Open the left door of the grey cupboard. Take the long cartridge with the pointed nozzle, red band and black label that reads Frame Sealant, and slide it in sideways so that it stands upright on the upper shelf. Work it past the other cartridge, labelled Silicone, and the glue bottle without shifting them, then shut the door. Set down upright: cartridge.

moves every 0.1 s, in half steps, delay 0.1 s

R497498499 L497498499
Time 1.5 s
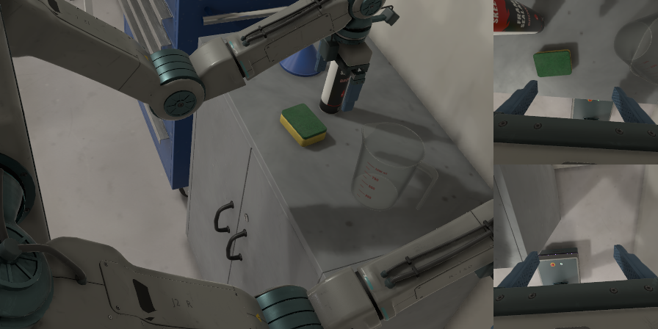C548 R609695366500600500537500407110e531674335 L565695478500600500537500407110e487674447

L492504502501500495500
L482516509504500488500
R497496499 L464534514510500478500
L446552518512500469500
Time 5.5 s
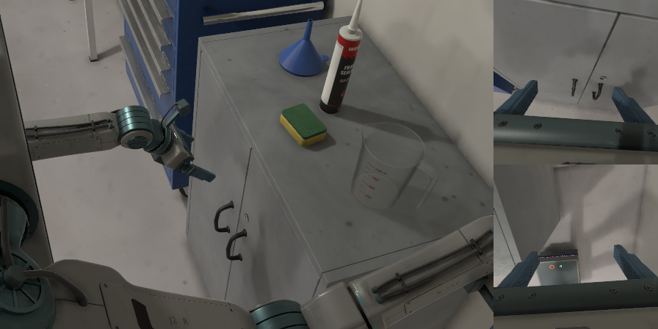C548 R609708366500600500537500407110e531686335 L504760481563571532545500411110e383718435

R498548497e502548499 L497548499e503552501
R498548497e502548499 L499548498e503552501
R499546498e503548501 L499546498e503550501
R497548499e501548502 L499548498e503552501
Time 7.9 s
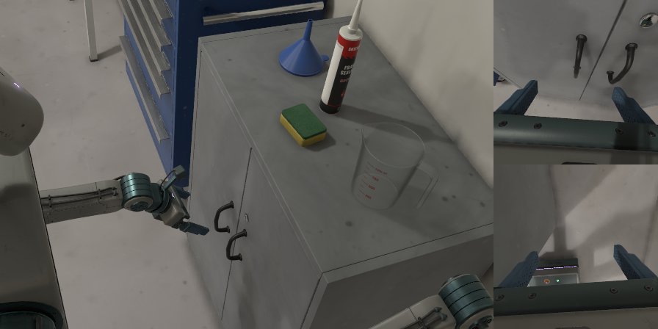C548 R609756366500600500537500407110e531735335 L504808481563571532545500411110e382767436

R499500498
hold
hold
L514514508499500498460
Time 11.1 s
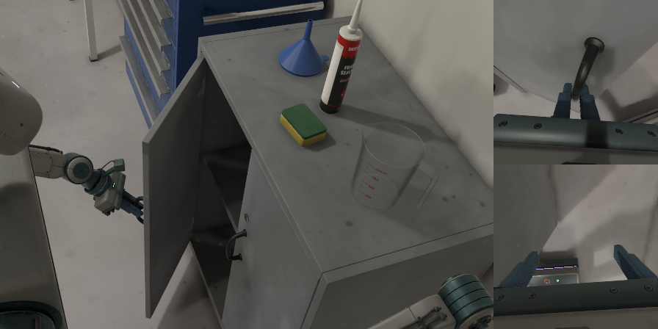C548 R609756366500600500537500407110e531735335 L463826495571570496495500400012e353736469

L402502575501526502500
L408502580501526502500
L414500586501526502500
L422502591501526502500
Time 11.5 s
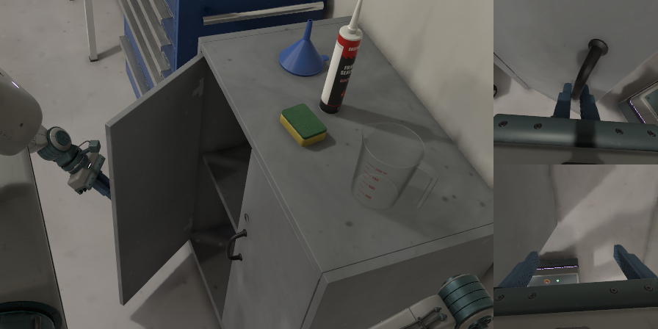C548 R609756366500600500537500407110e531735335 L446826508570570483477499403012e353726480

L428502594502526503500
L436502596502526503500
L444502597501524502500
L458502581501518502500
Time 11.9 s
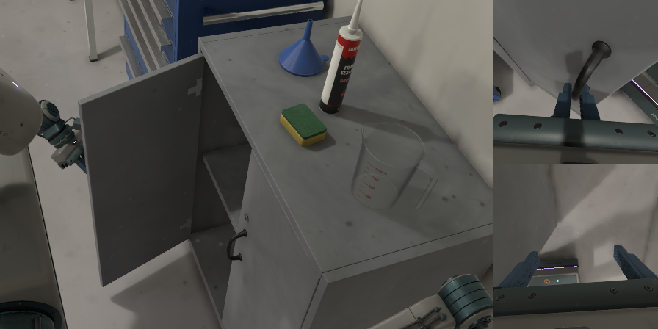C548 R609756366500600500537500407110e531735335 L433826524565570471460499408012e361727486

L470502560501512502528
L483502534501506502500
L489502516501502502500
hold
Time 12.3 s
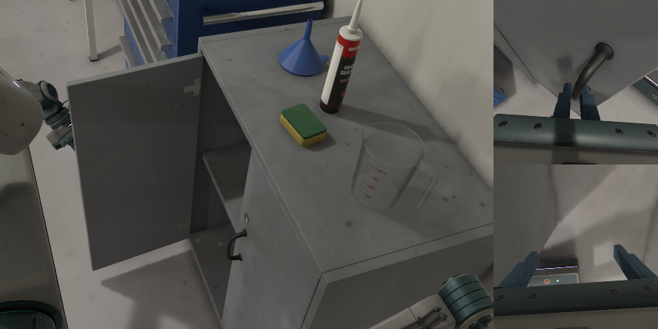C548 R609757366500600500537500407110e531735335 L429826535562570465452499412012e369730488

L496502500
hold
hold
hold
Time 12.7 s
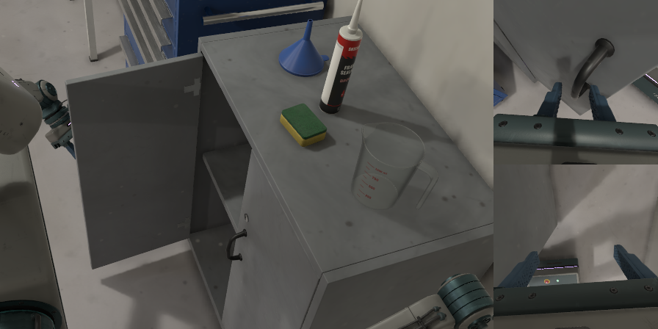C548 R609756366500600500537500407110e531735335 L428827535562570466452499412040e369731488

hold
L499496498
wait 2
L482496509
L461496516
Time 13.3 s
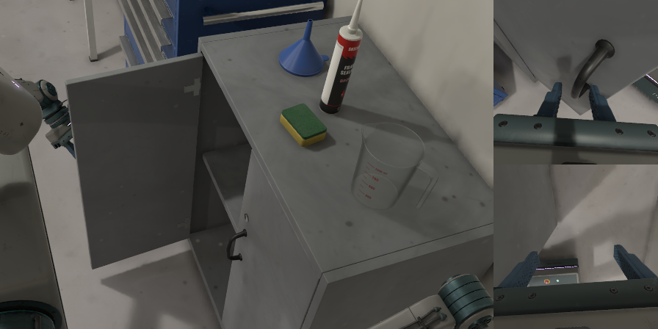C548 R609756366500600500537500407110e531735335 L428827535562571466453499412040e369730488

L437498515502496503500
L425502503504490507500
L425506475506484510500
L435508446507480512500
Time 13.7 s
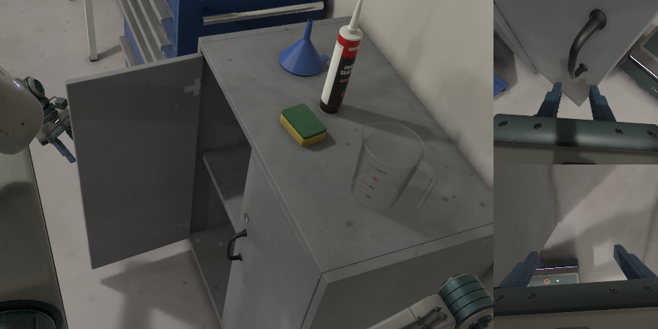C548 R609756366500600500537500407110e531735335 L416828537561573470457499410040e364726488

L453510414506478515500
L471510394506476515500
L489508381505476516500
L503506377504476514500
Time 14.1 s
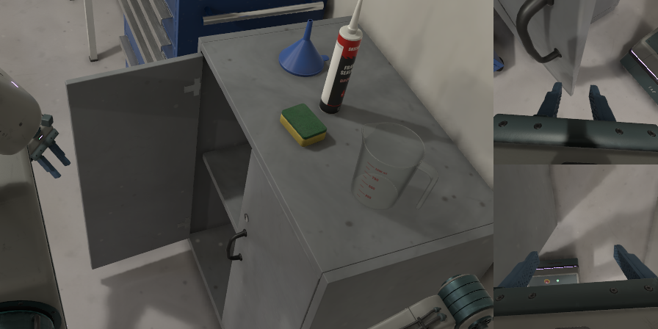C548 R609756366500600500537500407110e531735335 L410830520557580482470500404040e348713484

R499498498 L519500379504476514500
L532498385503478512506
L545490408502480508500
L556484429501484506515
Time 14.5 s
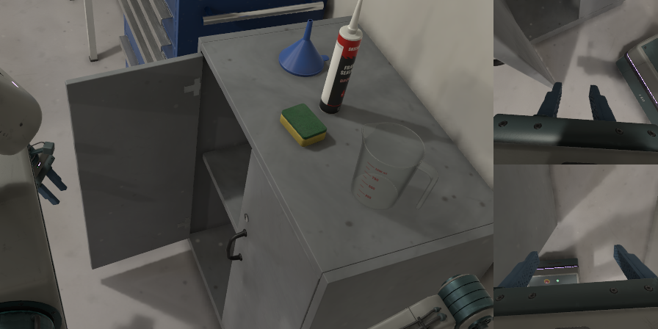C548 R609756366500600500537500407110e531735335 L413831501553584490483500402040e342709481

L566476451500484504500
L577468465499484503525
L587458478499480498500
L591448485500478496510
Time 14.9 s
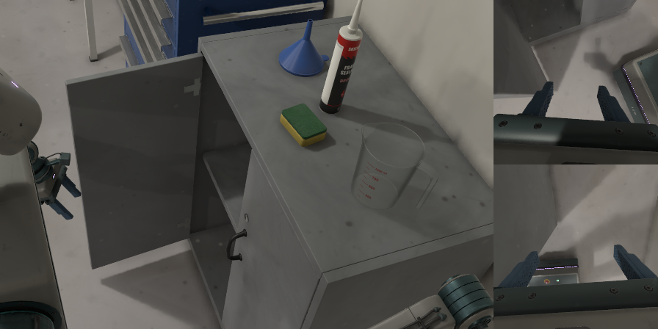C548 R609757366500600500537500407110e531735335 L426827493552586496493500400065e341710479

L596438489500474493500
L597428491501470490511
L598420493502468487500
L596412494502466487510
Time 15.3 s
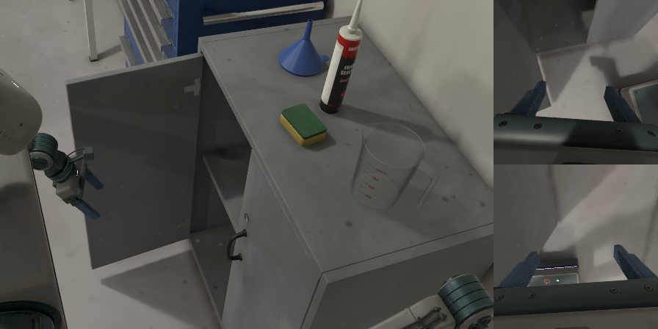C548 R609757366500600500537500407110e531735335 L443816491555583504509500400086e344711481

L593408496503464486500
L591406497504464484510
L587406497506464483500
L581406498506464483504
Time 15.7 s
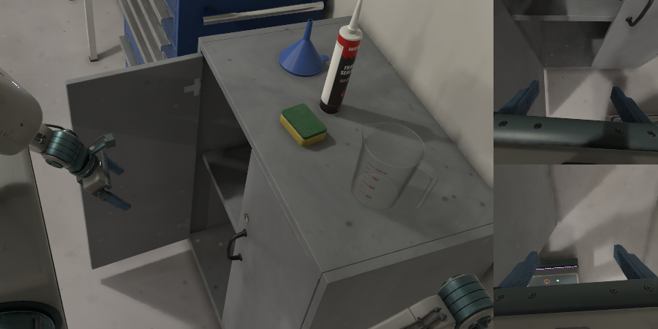C548 R609757366500600500537500407110e531735335 L460800491560578518529500404106e347713483

L567416499505470485500
L551434500506476490500
L532458499503486493500
hold
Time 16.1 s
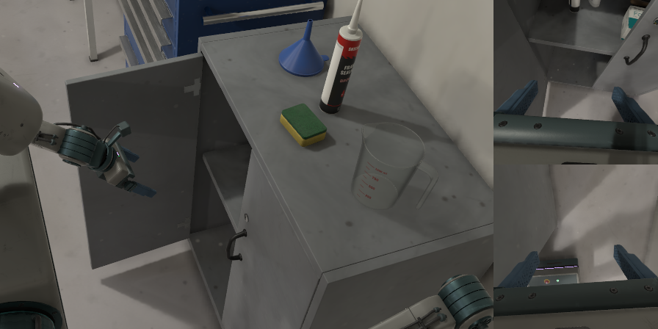C548 R609757366500600500537500407110e531735335 L472786491561572532547500412110e351723480

L503490498
hold
hold
L502494499
L515478498502500499500
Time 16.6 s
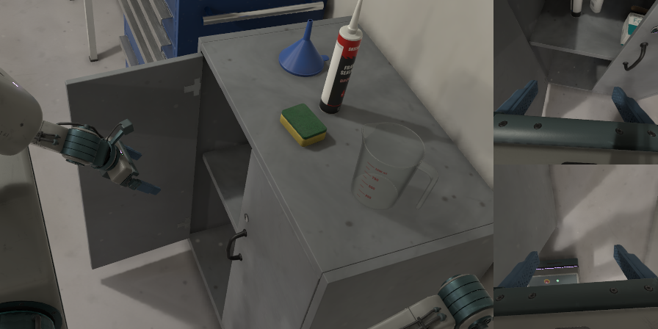C548 R609756366500600500537500407110e531735335 L472785491561572533547500412110e351723480

L532456499502498496500
L553428499503498493500
L568406501505498492500
L578392502505500492500
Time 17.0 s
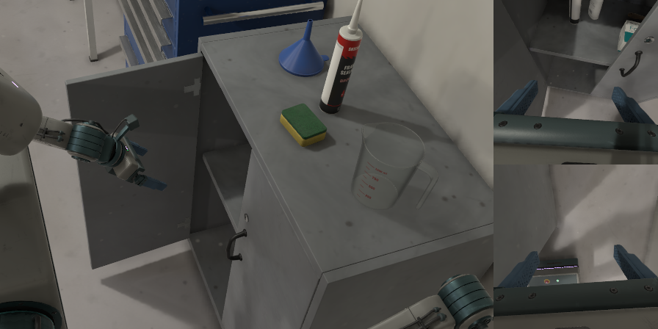C548 R609756366500600500537500407110e531735335 L477779491562571534548500412110e354725481

L580388501505500492500
L580386501506500490500
L580386501506500490500
L581386503506500490500
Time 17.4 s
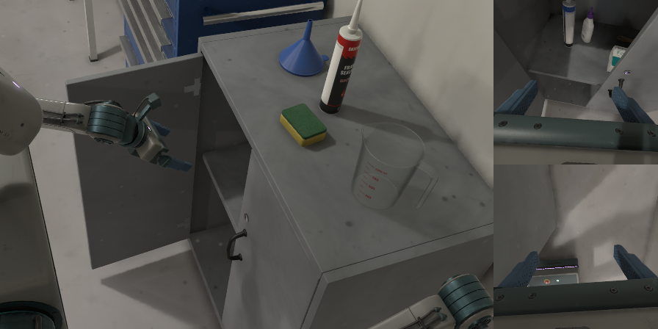C548 R609757366500600500537500407110e531735335 L493758492566566536548500412110e370734485

L582388505506500490500
L585390505506500490500
L587392506506500490500
L593398507504500491500
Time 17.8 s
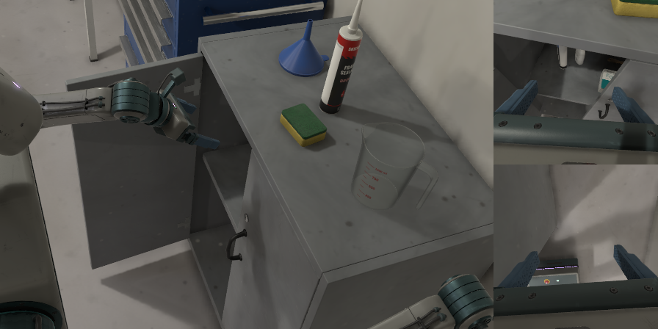C548 R609756366500600500537500407110e531735335 L506741493569561538548500412110e386744484

L598404511505498492500
L604414515505498492500
L610420516507496491500
L612426517505496492500
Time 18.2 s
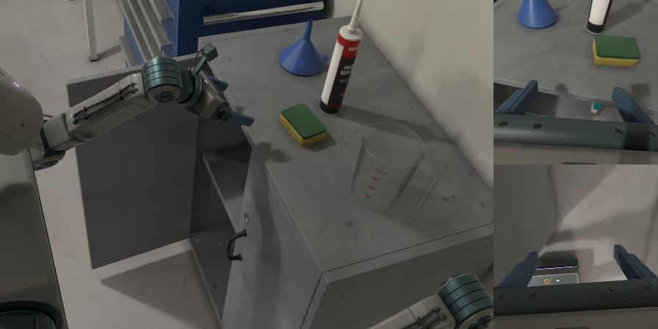C548 R609756366500600500537500407110e531735335 L523724495572557540549500413110e418754477

L615430517505496492500
L614434518505496492500
L608440517505494492500
L587450513
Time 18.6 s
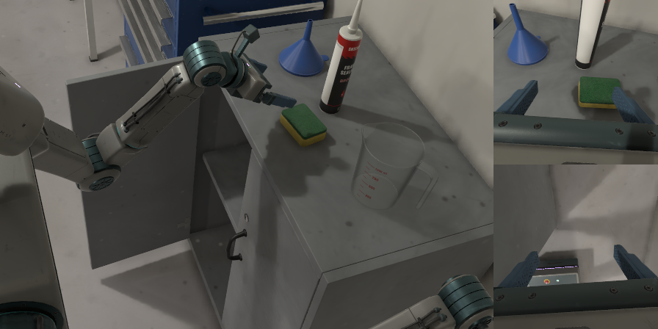C548 R609757366500600500537500407110e531735335 L544712499573553543550500414110e448753467

L563462509502496496500
L534478506502498496500
hold
hold
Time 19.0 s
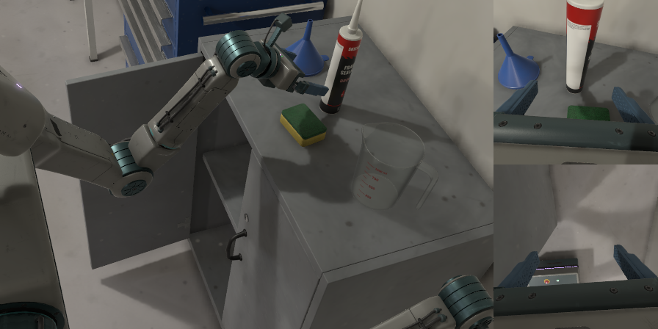C548 R609757366500600500537500407110e531735335 L558705501574550545552500415110e464748461

hold
hold
L518488510500500500493
L539480523500500500481
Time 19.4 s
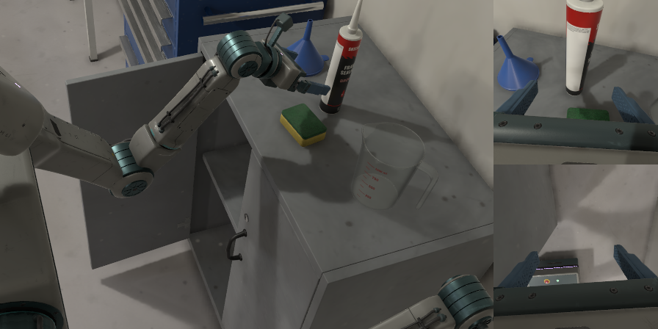C548 R609757366500600500537500407110e531735335 L558705501574550545552500415110e463749461

L565476538
L577480543500500500475
L574486542
L562490537500500500497
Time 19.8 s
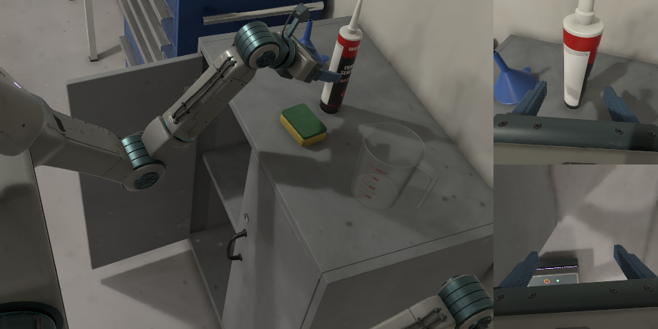C548 R609757366500600500537500407110e531735335 L569702508574550545552500415083e473740463

L547494528
L534496522
L522498513
L513496506502500499460
